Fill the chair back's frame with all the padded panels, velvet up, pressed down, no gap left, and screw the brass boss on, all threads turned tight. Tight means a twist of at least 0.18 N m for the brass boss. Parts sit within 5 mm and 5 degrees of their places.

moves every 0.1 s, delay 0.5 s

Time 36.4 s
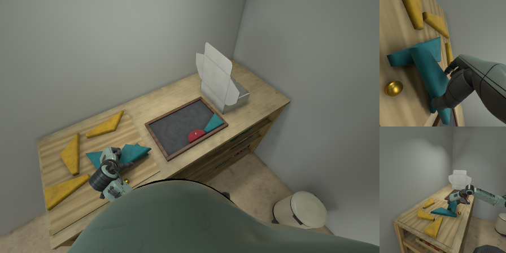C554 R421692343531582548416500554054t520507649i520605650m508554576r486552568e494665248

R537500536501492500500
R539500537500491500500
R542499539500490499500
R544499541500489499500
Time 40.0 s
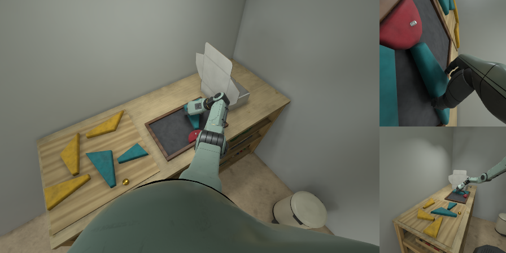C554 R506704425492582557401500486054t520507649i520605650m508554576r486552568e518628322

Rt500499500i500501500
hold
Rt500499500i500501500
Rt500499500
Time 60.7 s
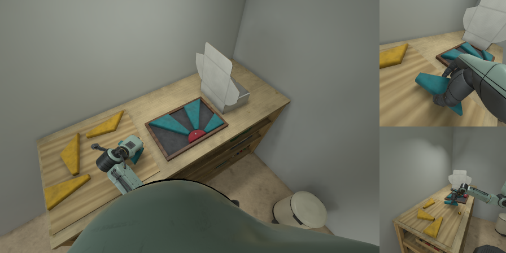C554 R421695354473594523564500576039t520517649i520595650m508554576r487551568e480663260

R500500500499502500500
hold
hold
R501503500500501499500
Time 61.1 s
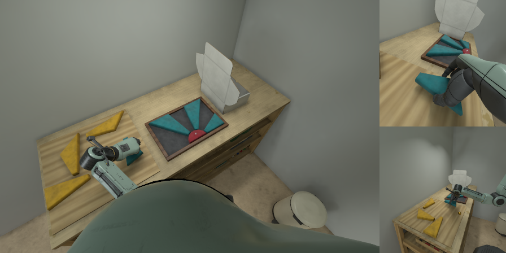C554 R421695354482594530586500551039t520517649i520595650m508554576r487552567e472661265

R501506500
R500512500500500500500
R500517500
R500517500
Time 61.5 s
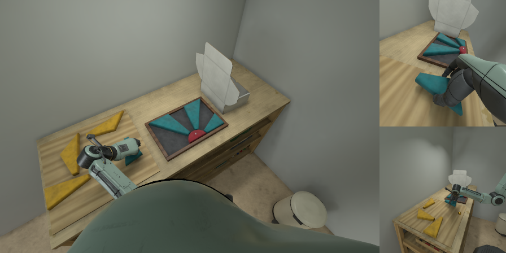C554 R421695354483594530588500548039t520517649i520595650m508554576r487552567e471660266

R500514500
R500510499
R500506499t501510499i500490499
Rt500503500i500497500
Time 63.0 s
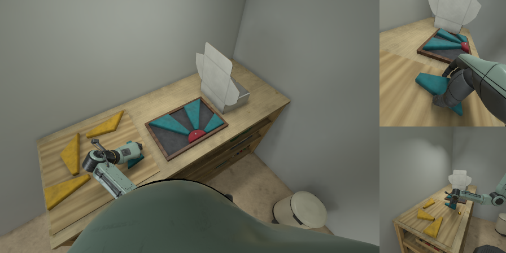C554 R421705354484594530588500547046t520512649i520600650m508554576r487551568e472661265

R500485500m500500502
R499482500
R500487500
hold
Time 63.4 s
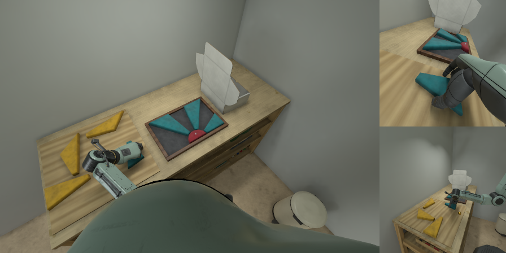C554 R422704354484594530588500547050t520509649i520603650m508552587r487550577e472661265

hold
hold
R500498501500498500500
R500495501499494499500
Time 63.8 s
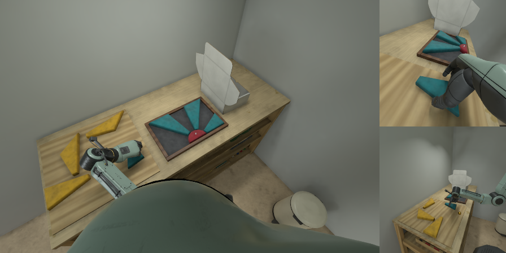C554 R421698354484594530588500547050t520509649i520603650m508552589r487548579e472660265

R500494501498488498500
R500496501496483498500
R501498501495478497500
R501499501496474495500
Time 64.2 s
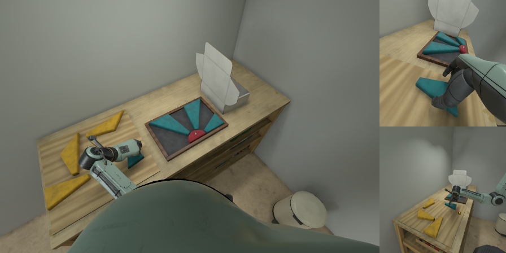C554 R422697354483594529587500550050t520509649i520603650m508552589r487548579e472660265

R500499501496471495500
R500499502496470494500
R499500502497470494500
R499500501498470493500
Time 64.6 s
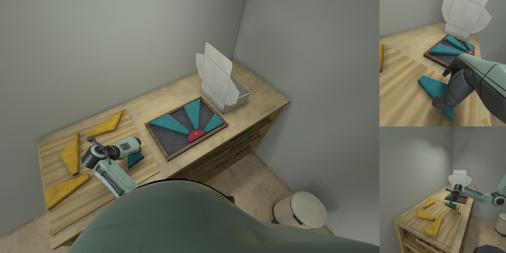C554 R422696354481596520573500569050t520509649i520603650m508552589r487548579e476662264

R499500500499470493500
R499500500499470493500
R499500500500470493500
R499500500501470493500
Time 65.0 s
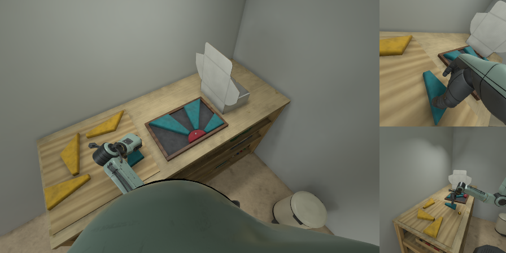C554 R421696354484599506535500594050t520509649i520603650m508552589r487548579e481663261

R499500500502470493500
R499500499503470493500
R499500498504470494500
R499500499504470494500
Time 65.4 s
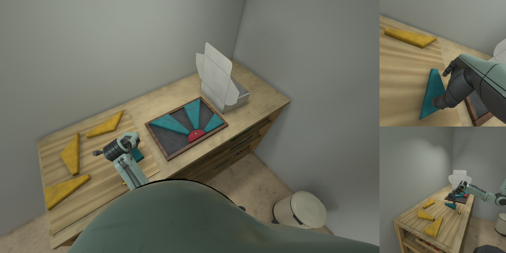C554 R421696354496600499483500599050t520509649i520603650m508552589r487548579e484664261

R500500499505470494500
R500500499505470495500
R500500498505470496500
R500500498506470497500
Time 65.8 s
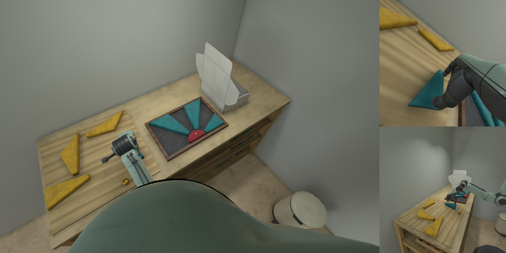C554 R421696354505600504446500584050t520509649i520603650m508552589r487548579e486664261

R501501498507470497500
R501501498507470498500
R502500499507470499500
R502500499507470500500
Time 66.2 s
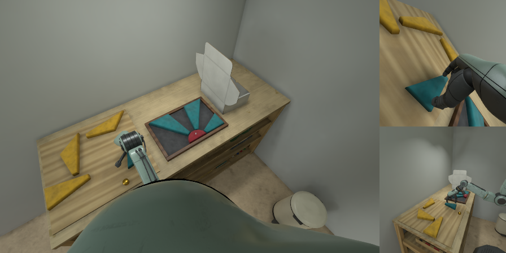C554 R421696354509598515414500550050t520509649i520603650m508552589r487548579e486663263

R502501499507471500500
R502501499507472501500
R502500500506476502500
R502500500504481502500
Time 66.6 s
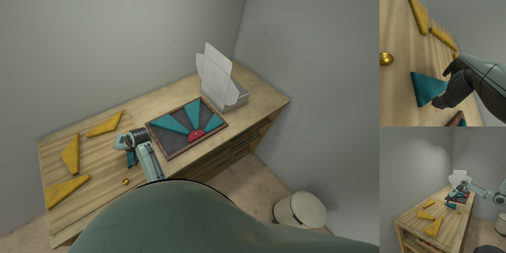C554 R421696354502596529400500506050t520509649i520603650m508552589r487548579e487663265

R501501500502488501500
R500500500501493500500
R500500500
R500500500500499500500
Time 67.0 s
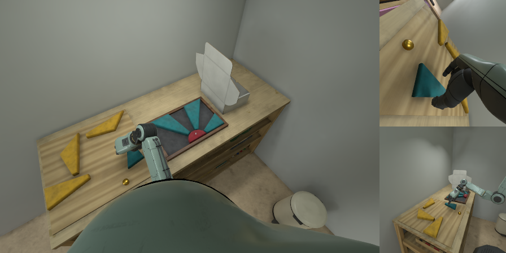C554 R421696353484591537408500462050t520509649i520603650m508552589r487548579e487662270

hold
hold
R501505500
R501511500
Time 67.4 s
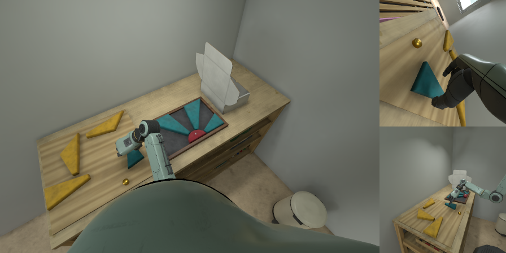C554 R421696353480591537412500453050t520509649i520603650m508552589r487548579e487661272

R500514500
R500514500501499500500
R500513500
R500511500t500501500i500499500
R500507500t500504500i500496500
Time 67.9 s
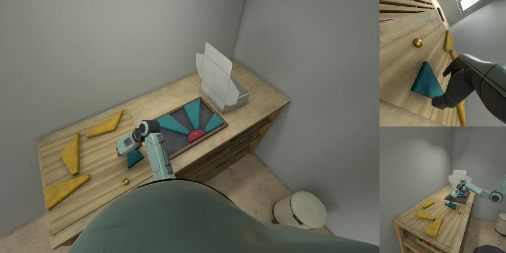C554 R421698353480591537412500453050t520509649i520603650m508552589r487548579e487662272

R500504500
Rt500504500i500496500
Rt500504500i500496500
Rt500504500i500495500
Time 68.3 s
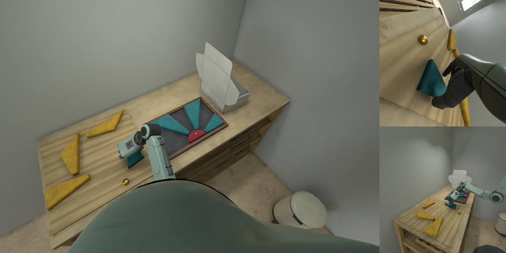C554 R421704353479590537412500452049t520509649i520603650m508552589r487548579e487662271

Rt500504500i500495500
Rt500502500i500498500
Rt500507499i500494499m500500498r500500498
R500499500t500512499i501489499m500500496r500500496
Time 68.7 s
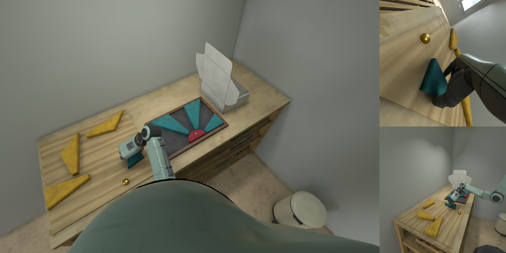C554 R421705353479590537412500452043t520513649i520599650m508552589r487548579e487662271

R500493500t500512499i501488499
R500485500t501514499i502486499m500500496r500500496
R501477501500501500500m500500496r500500497
R502473502500502500500m500500496r500500497
R505478505499506500500i501487498m500500496r500501497
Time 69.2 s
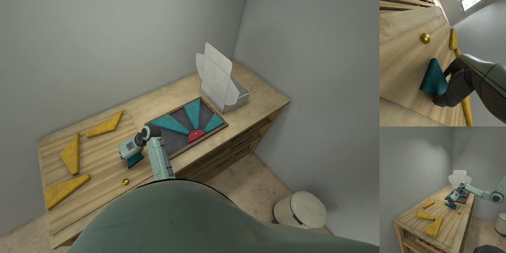C554 R421705353479590537412500452039t520516649i519596650m508552587r487548577e487662271

R509486509499510500500
R516493515500516500500m500500496r500501497
R522498519500523500500
R527500520500528500500i501487499m500501497r500501498
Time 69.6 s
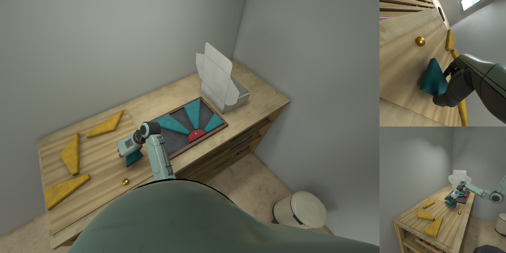C554 R422695354480590538411500454039t520516649i520595650m508552582r487548572e487661272

R531500520501531499500
R532500517501532499500m500501499r500502499
R533500514501533500500
R535500511501533500500
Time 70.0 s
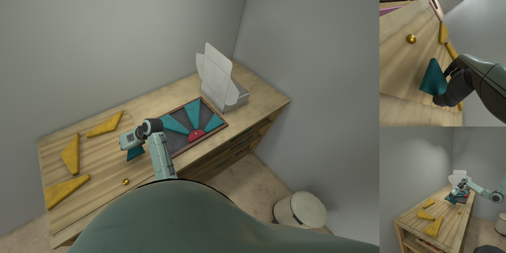C554 R431692361492591541402500482039t520516649i520595650m508553577r487550569e489662270

R536500507500532499500
R536500504501532499500
R536500501501533499500
R537500497501532499500
